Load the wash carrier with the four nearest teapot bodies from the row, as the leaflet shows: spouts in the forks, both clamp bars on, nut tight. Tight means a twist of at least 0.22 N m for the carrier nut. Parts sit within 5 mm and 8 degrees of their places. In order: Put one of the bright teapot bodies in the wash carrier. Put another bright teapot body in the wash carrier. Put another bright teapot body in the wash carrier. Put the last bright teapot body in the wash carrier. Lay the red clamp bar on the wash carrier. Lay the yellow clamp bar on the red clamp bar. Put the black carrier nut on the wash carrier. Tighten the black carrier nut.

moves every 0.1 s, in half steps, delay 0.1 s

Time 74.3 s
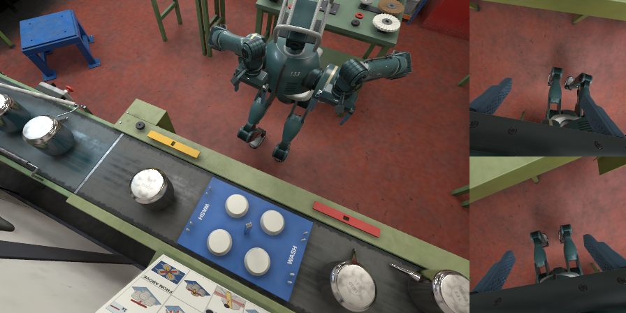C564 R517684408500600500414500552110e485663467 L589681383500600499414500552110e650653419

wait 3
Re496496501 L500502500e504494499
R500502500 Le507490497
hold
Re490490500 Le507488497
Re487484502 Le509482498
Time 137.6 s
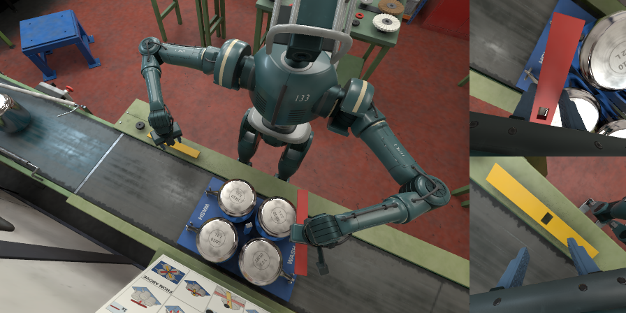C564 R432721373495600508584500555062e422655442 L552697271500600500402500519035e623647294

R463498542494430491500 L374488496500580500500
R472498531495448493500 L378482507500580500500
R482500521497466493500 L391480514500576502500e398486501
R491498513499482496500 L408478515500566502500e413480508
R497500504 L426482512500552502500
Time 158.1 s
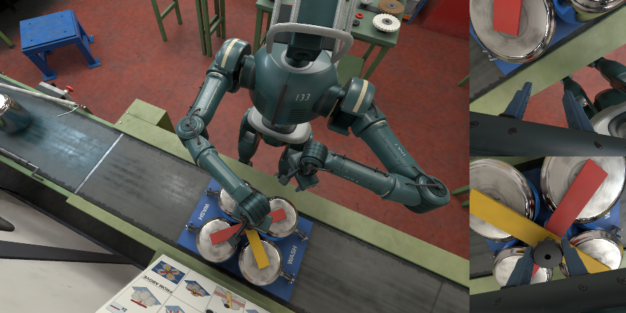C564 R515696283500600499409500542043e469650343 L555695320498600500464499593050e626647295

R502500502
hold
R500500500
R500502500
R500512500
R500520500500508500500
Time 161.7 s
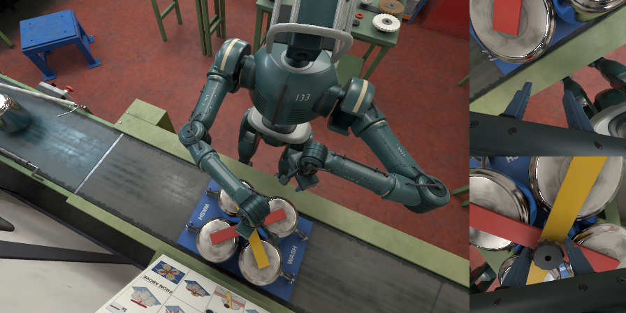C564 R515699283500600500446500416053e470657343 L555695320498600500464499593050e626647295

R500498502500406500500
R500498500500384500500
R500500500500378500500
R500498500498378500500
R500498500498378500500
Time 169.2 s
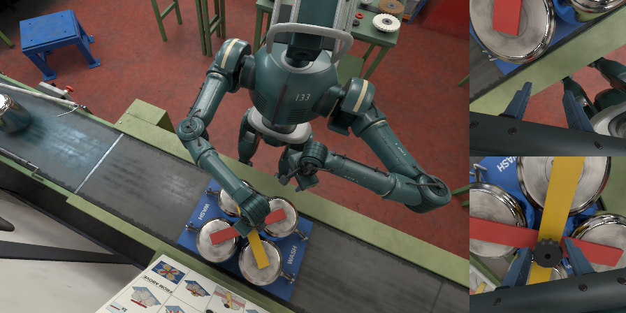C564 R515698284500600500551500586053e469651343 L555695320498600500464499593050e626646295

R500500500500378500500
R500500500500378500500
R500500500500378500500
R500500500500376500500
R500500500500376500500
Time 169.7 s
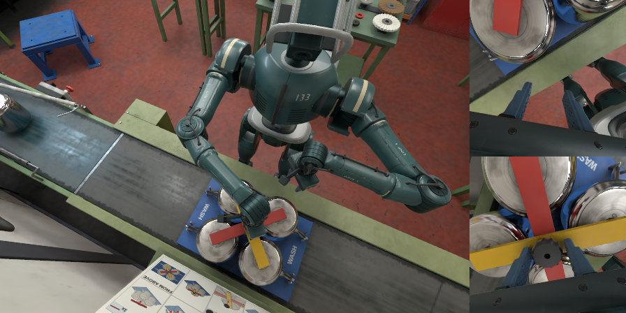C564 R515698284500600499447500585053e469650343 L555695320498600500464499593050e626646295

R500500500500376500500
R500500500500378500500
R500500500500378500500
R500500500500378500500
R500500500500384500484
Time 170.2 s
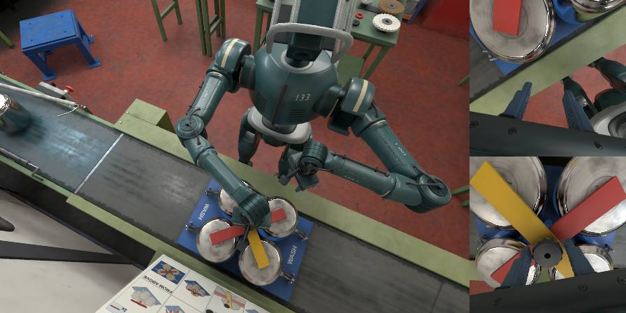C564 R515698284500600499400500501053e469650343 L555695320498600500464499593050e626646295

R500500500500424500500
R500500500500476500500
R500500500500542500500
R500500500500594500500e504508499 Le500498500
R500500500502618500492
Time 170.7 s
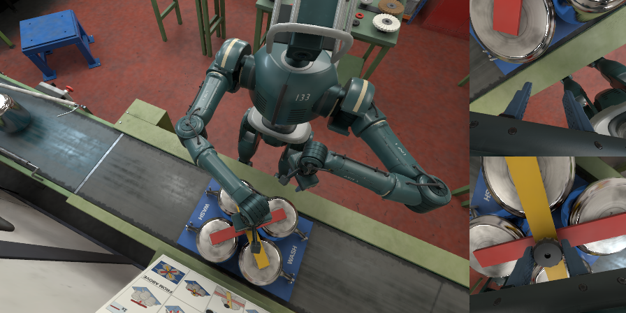C564 R515698284500600499401500489043e469650343 L555695320498600500464499593050e626646295

R500500500502622500500
R500500500500624500500
R500500500500624500500
R500500500502624500500
R500500500500624500500
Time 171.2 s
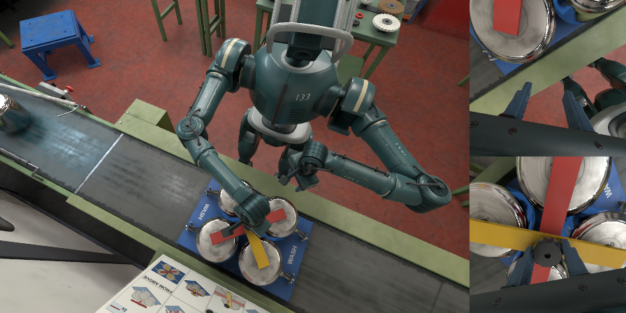C564 R515698284500600499446501584043e469651343 L555695320498600500464499593050e626646295

R498500500500624500500
R498500500500624498500
R498500500500624498500
R500500500500624498500
R500500500500624500500e502510500
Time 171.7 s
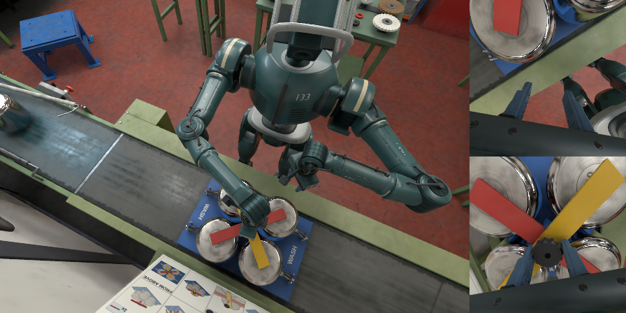C564 R515698283500600499541501591043e469651343 L555695320498600500464499593050e626646295

R500500502500624498500
R500500502500624498500
R500500502500624498500
R500500502500624498500
R500500502500624498500
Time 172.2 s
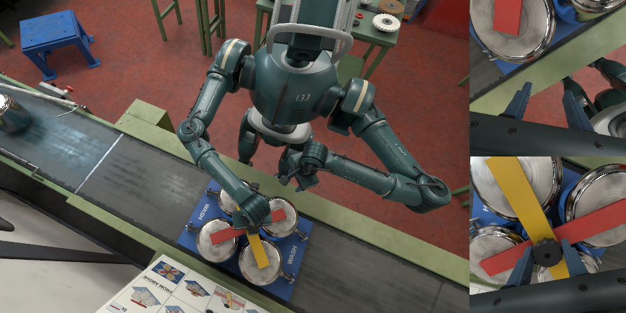C564 R515698283500600500600500492043e470653343 L555695320498600500464499593050e626646295

R500500502500622498500
R500500502500624498500
R500500502500624498500
R500500502500624498500e502514498
R500500500500624500500
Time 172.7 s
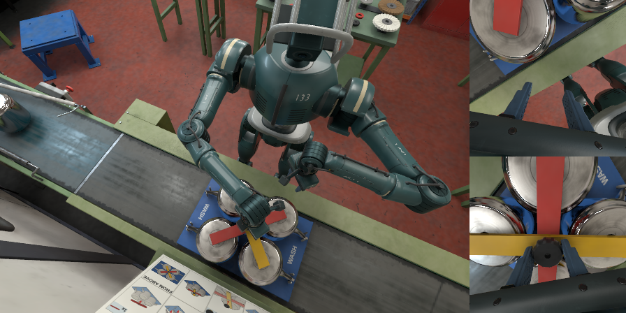C564 R515698283500600500537500407043e470655343 L555695320498600500464499593050e626646295

R500500500498624500500
R500500500498622500500
R500500500498616500500
R500500500498574500500
R500500500498530500500
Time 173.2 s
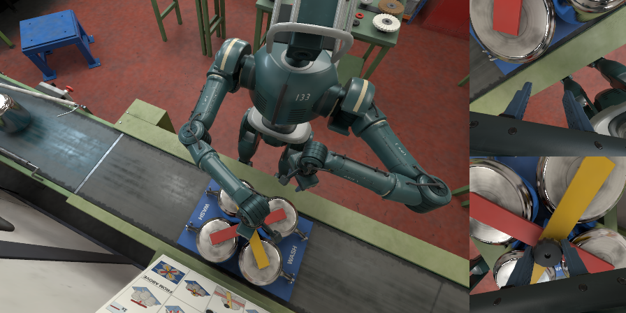C564 R515698284500600500444500417043e470656343 L555695320498600500464499593050e626646295

hold
hold
R500500500498498500510
R500500500498488500500
R500500500500448500500
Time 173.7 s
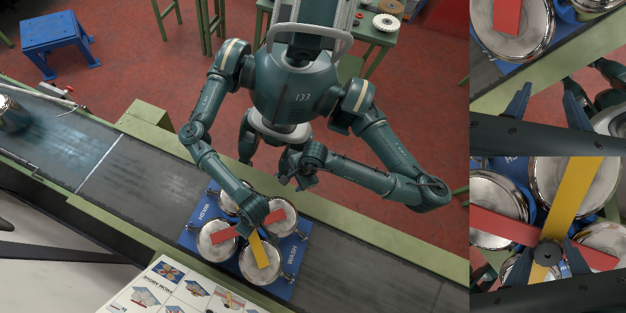C564 R515698284500600500444500417053e470657343 L555695320498600500464499593050e626646295

R500500500500404500500
R502500500500382500500
R500500500498378500500
R500498498498378500500
R500500500500376500500
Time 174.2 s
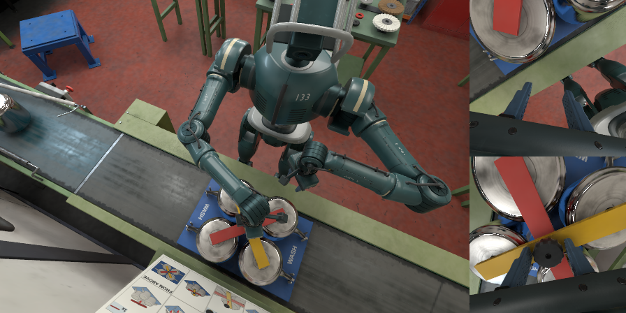C564 R515698284500600499538499408053e469655343 L555695320498600500464499593050e626646295

R500500500500376500500
R500500500500378500500
R500500500500376500500
R500500500500376500500
R500500498498378500500
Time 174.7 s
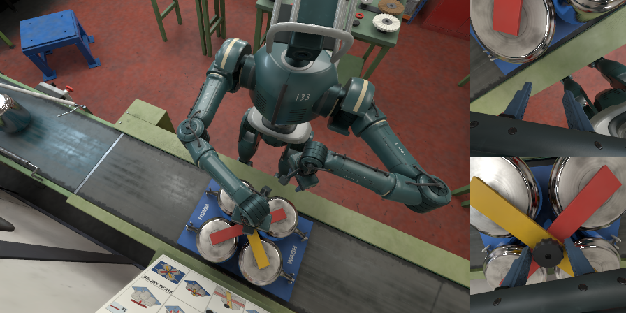C564 R515699284500600500598500482053e469653343 L555695320498600500464499593050e626646295

R500500500498378500500
R500500500500376500500
R500500500500376500500
R500500500500376500500
R500500500500378500500
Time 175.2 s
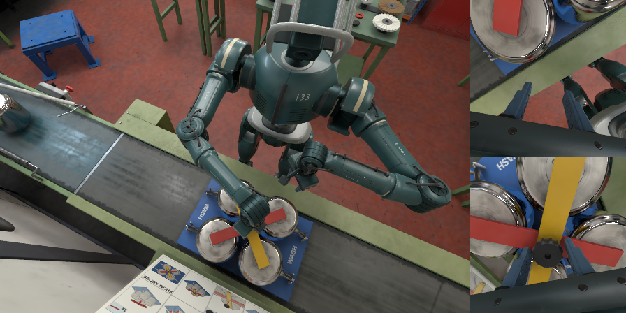C564 R515699284500600500551500586053e469651343 L555695320498600500464499593050e626646295

R500500500500378500500
R500500500500376500500
R500500500500378500500
R500498500500378500500
R500500500500376500500
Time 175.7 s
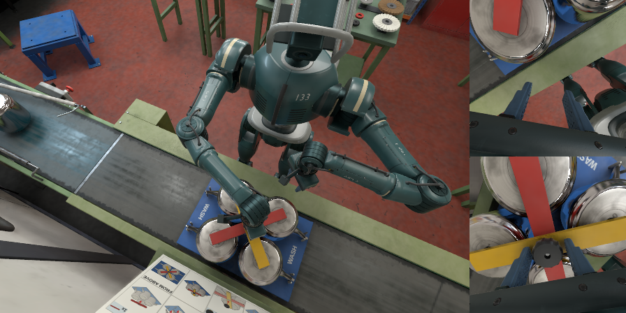C564 R515698284500600500446500584053e469650343 L555695320498600500464499593050e626646295

R500500500500378500500
R500500500500378500500
R500500500500376500500
R500500500500376500500
R500500500500386500484
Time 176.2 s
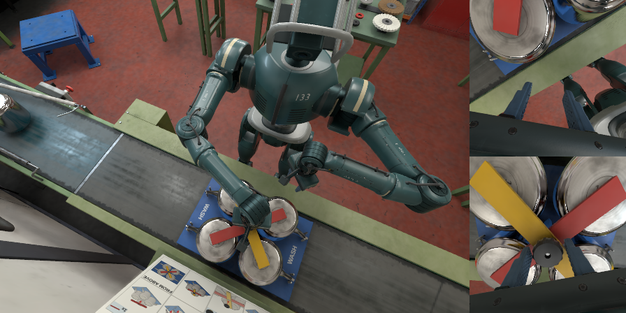C564 R515698284500600500401500490053e469650343 L555695320498600500464499593050e626646295

R500500500500426500500
R500500500500476500500
R500500500500540500500e500510498
R500500500500594500500
R500500500500620500492
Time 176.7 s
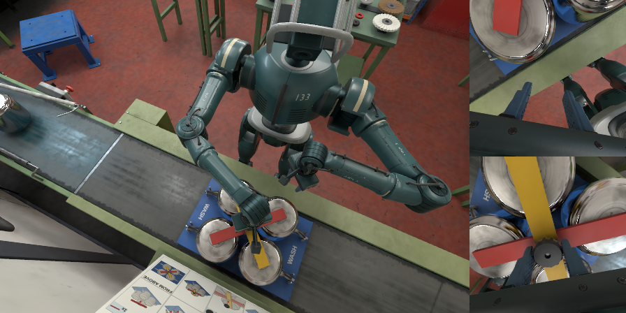C564 R515698284500600500401500489043e469651343 L555695320498600500464499593050e626646295

R500500500500624500500
R500500500500624500500
R500500500500624500500
R500500500500624500500
R500500500500622500500
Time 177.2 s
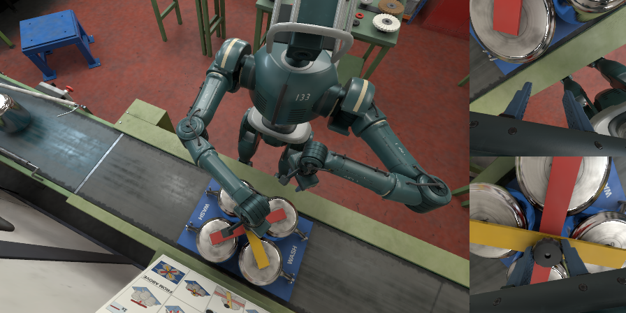C564 R515698284500600500446500584043e469651343 L555695320498600500464499593050e626646295

R500500500500622500500
R500500500500624500500
R500500500500624500500
R500500500500624500500
R500500500500622500500
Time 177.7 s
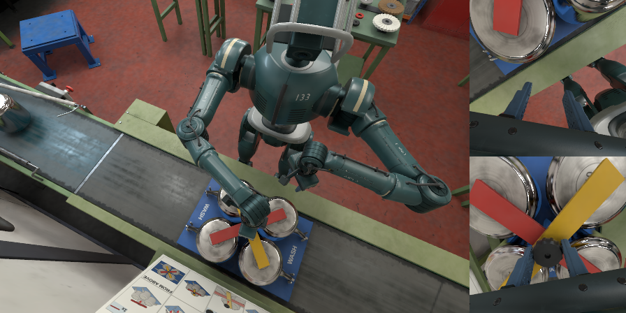C564 R515699283500600500542500591043e469651343 L555695320498600500464499593050e626646295

R500500500500624500500e500510502
R500500500500624500500
R500500500500624500500
R500500500500624500500
R500500500500624500500
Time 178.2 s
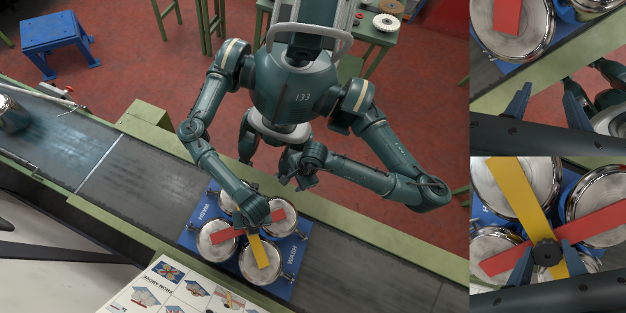C564 R515699283500600500600500503043e470653343 L555695320498600500464499593050e626646295

R500500500500622500500
R500500500500624500500
R500500500500624500500
R500500500500624500500
R500500500500624500500e502514500
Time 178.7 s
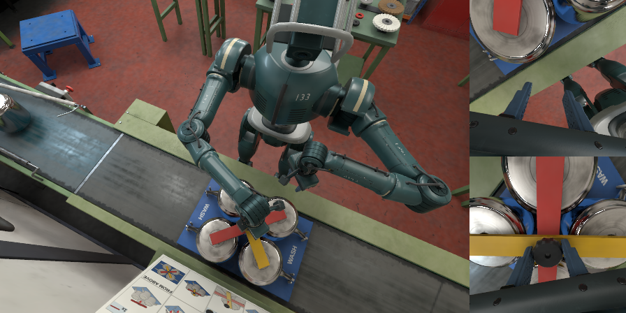C564 R515699283500600500537500407043e470654343 L555695320498600500464499593050e626646295

R500500500500624500500
R500500500500622500500
R500500500500616500500
R500500500500574500500
R500500500500530500500
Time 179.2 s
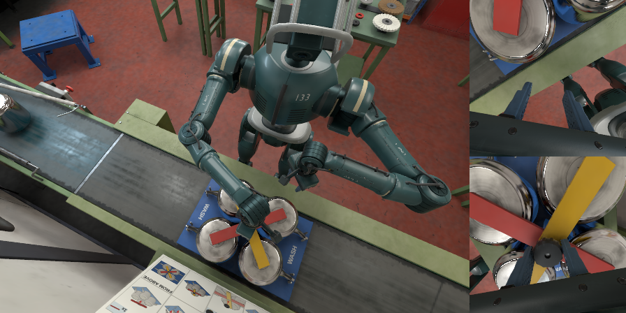C564 R515699284500600500446500416043e470656343 L555695320498600500464499593050e626646295

hold
hold
R500500500500498500510
R500500500500488500500
R500500500500450500500
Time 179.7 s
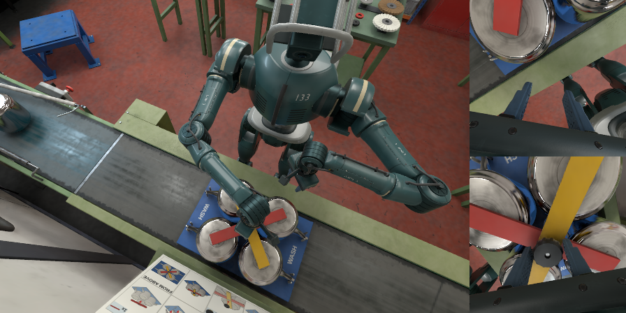C564 R515699284500600500444500417053e470657343 L555695320498600500464499593050e626646295

R500500500500410500500
R500500500500388500500
R500500500500382500500
R500500500500382500500
R500500500500384500500
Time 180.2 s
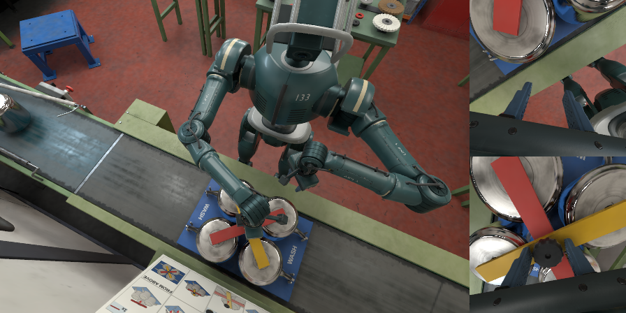C564 R515699284500600500534500406053e470655343 L555695320498600500464499593050e626646295

R500500500498384500500
R500500500498382500500
R500500500500382500500
R500500500500382500500
R500500500500382500500
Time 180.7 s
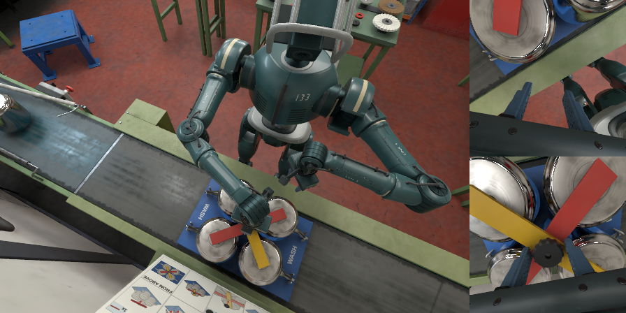C564 R515699284500600500599500483053e469653343 L555695320498600500464499593050e626646295

R500500500500384500500
R500500500500384500500
R500500500500384500500
R500500500500382500500
R500500500500384500500
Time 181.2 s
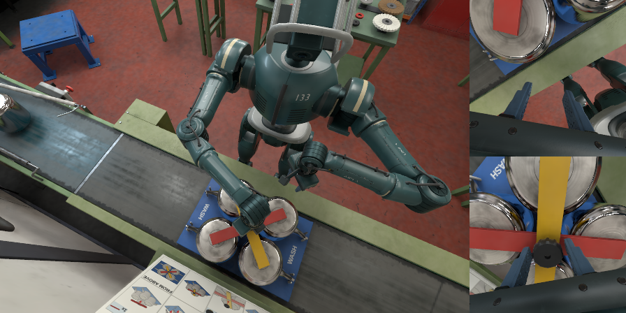C564 R515699284500600500572500570053e469652343 L555695320498600500464499593050e626646295

R500500500500384500500
R500500500500384500500
R500500500500382500500
R500500500500382500500
R500500500500382500500
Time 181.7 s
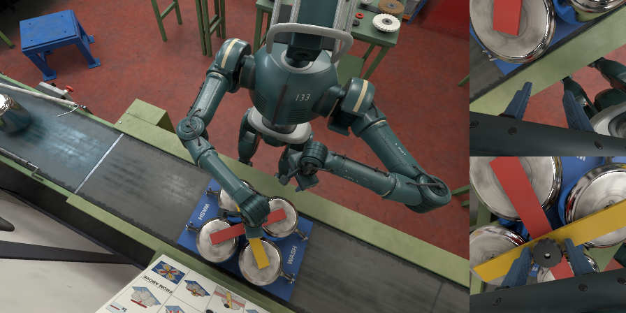C564 R515699284500600500465500594053e469651343 L555695320498600500464499593050e626646295

R500500500500382500500
R500500500500384500500
R500500500500390500460
R500500500500428500460
R500500500500476500460
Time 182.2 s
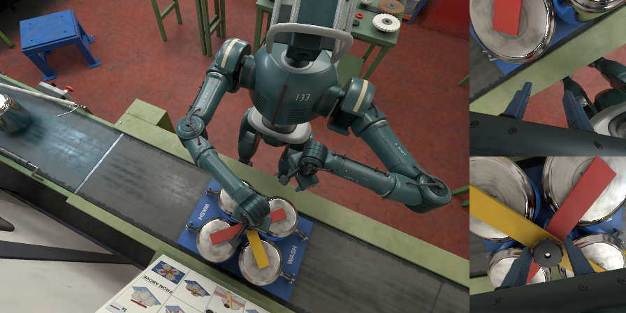C564 R515699284500600499404500528044e469650343 L555695320498600500464499593050e626646295

R500500500500538500460
R500500500500586500490e500508498
R500500500500608500490
R500500500500612500490
R500500500500614500500
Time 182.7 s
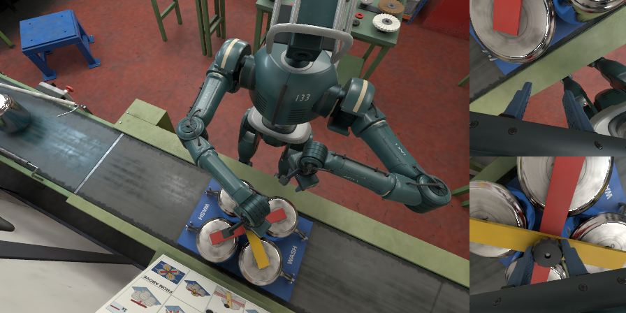C564 R515699284500600500435500576042e469651343 L555695320498600500464499593050e626646295

R500500500500614500500
R500500500500614500500
R500500500500612498500
R500500500500612498500
R500500500500614500500
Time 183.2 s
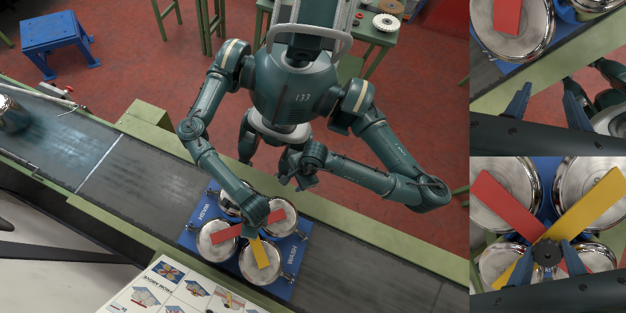C564 R515699283500600500530500595042e469652343 L555695320498600500464499593050e626646295

R500500500500614500500
R500500500500612500500e500510502
R500500502500612500500
R500500502500614500500
R500500502500614500500
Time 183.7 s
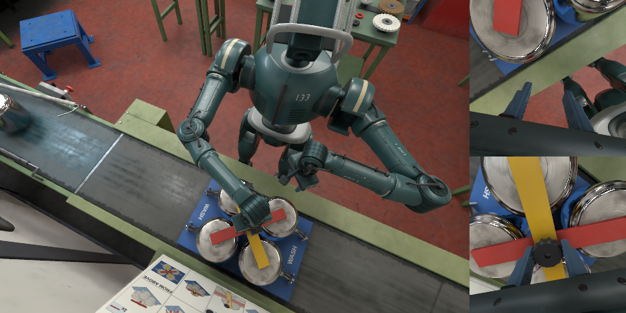C564 R515699283500600500599500514042e469653343 L555695320498600500464499593050e626646295

R500500502500614500500
R500500502500612500500
R500500502500612500500
R500500500500614500500
R500500500500608500500
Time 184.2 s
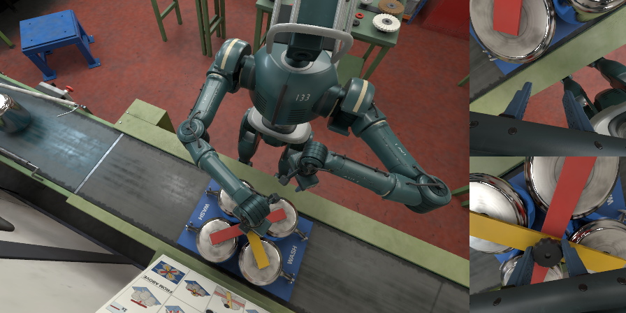C564 R515699283500600500565500424043e470654343 L555695320498600500464499593050e626646295

R500500500500570500500
R500500500500530500500
hold
hold
R500500500500506500518
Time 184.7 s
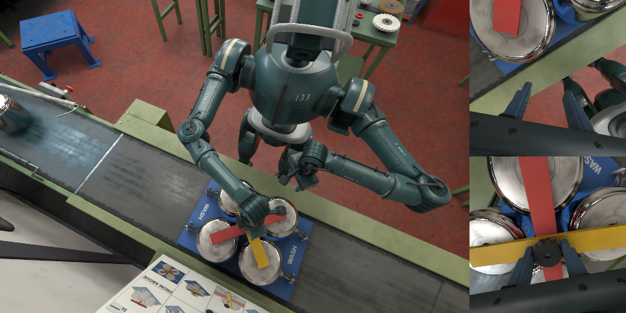C564 R515699283500600500541500409042e470654343 L555695320498600500464499593050e626646295

hold
hold
hold
R500498500
R500482500
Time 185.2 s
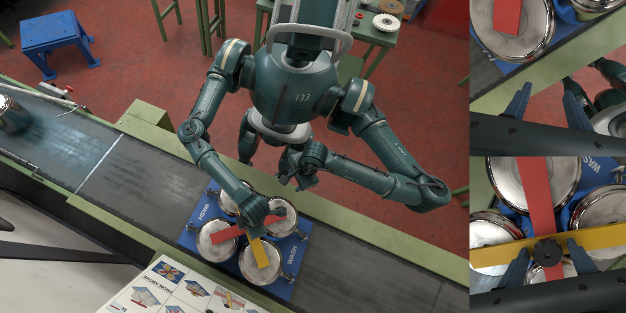C564 R515699283500600500538500408060e470654343 L555695320498600500464499593050e626646295

R502462502
R500440508500496500500
R499430518500490500500
R495442550500476500500e460454517
R494466584500462500500e436460528
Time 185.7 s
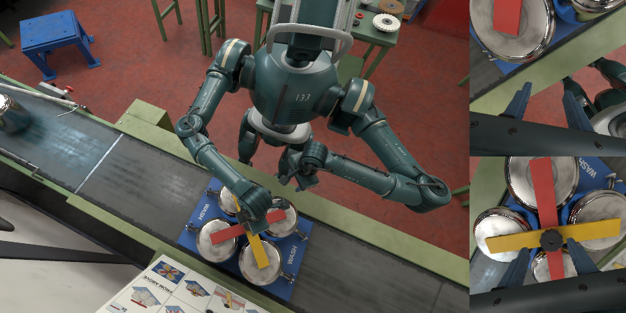C564 R515686286500600499543500410060e469649343 L555695320498600500464499593050e626646295

R492480606500450500500e423464540
R493486613500446500500e429470543
R492488604502450500500e442482538
R493490588502458500500e456496530
R495492566502468498500e472498521
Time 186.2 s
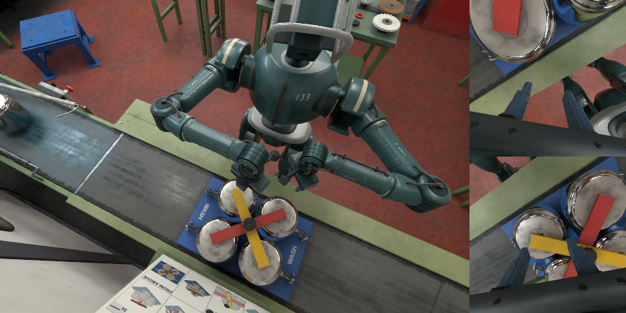C564 R513681314500600498579499438060e450640354 L555695320498600500464499593050e626646295

R497496546502478498500
R499498524
R500500508502496500500
R500500500
hold
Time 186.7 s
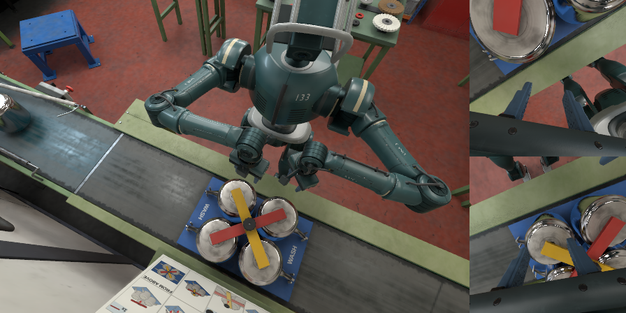C564 R513680321500600499585499447060e447640356 L555695320498600500464499593050e626646295

hold
hold
hold
hold
hold
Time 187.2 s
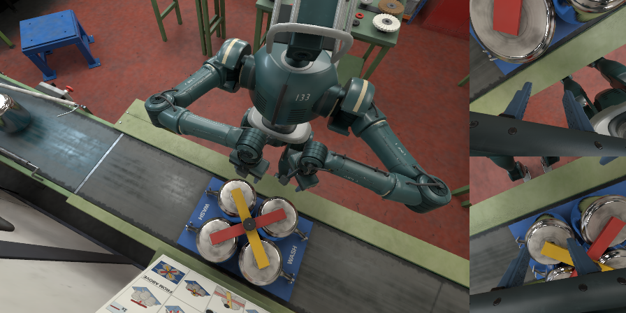C564 R513680320500600500585500447060e447640356 L555695320498600500464499593050e626646295

hold
hold
hold
hold
hold
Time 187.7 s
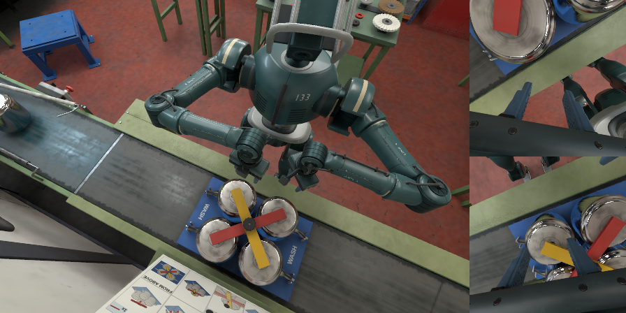C564 R513680321500600500585499447060e447640356 L555695320498600500464499593050e626646295

done
